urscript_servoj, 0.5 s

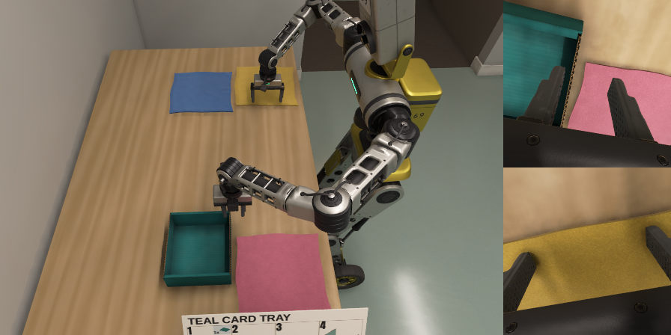R joints 82 79 -114 113 74 -62 -47, 330 -369 19, -1 -1 -100, 100 -7 -1, 110. L joints 90 46 -101 87 90 -79 -51, 497 257 122, 0 1 -100, -100 3 0, 44. Torso joints 435. Base. Camera 484 865 1128, -4 -61 -79, -100 7 0
servoj([1.4225, 1.3736, -1.9837, 1.9766, 1.2992, -1.0836, -0.8231]) # right
rq_move(0) # right
servoj([1.5693, 0.8113, -1.7576, 1.5194, 1.5735, -1.3874, -0.8910]) # left
rq_move(153) # left
set_torso([0.435])
set_base([0.000, 0.000, 0.0000])

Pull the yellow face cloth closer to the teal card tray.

servoj([1.4164, 1.3696, -1.9861, 1.9712, 1.2962, -1.0762, -0.8220]) # right
servoj([1.5631, 0.7546, -1.7470, 1.5667, 1.5633, -1.3945, -0.7872]) # left
set_base([0.000, 0.000, 0.0004])
